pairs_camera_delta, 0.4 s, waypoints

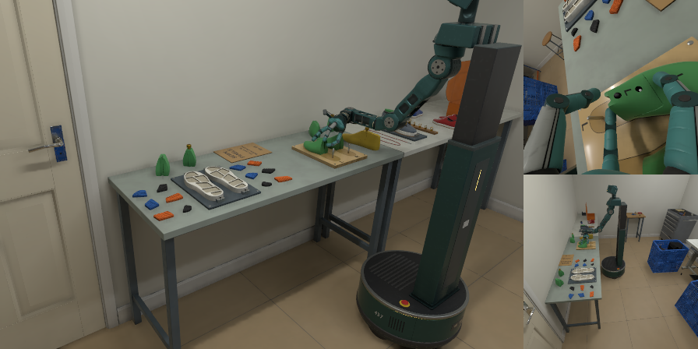R 316 -165 2051, -59 78 -23, 16 39 91, 66, tips 0 -27 152, 67 39 153, -18 10 152. Base. Camera 776, 3 -91 -42

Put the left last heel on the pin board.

position x=+2 y=-28 z=-6 rotation rx=+5.2 ry=+2.9 rz=+0.4 grip=+3 thumb thumb_x=+0 thumb_y=+0 thumb_z=+0 index index_x=+0 index_y=+0 index_z=-1 middle middle_x=-4 middle_y=+3 middle_z=+0 | base forward=+0 left=+0 turn_left=+0.0
